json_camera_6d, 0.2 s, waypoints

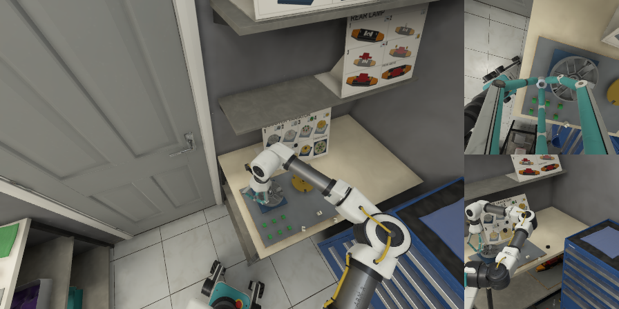R 112 203 843, 0 58 82, 99 -10 6, 18, tips 0 -15 199, 14 8 199, -13 8 199. Base. Camera 920, 0 -58 -82
{"arm": {"position": [0.112, 0.203, 0.843], "rotation": [-0.119, -0.812, 0.572, 0.993, -0.100, 0.065], "gripper": 0.018, "thumb": [0.000, -0.015, 0.199], "index": [0.014, 0.008, 0.199], "middle": [-0.013, 0.008, 0.199]}, "base": [0.000, 0.000, 0.000]}

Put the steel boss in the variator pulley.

{"arm": {"position": [0.162, 0.172, 0.852], "rotation": [0.052, -0.816, 0.576, 0.999, 0.040, -0.033], "gripper": 0.004, "thumb": [0.000, -0.004, 0.196], "index": [-0.002, -0.002, 0.193], "middle": [0.002, -0.001, 0.193]}, "base": [0.000, 0.000, 0.000]}
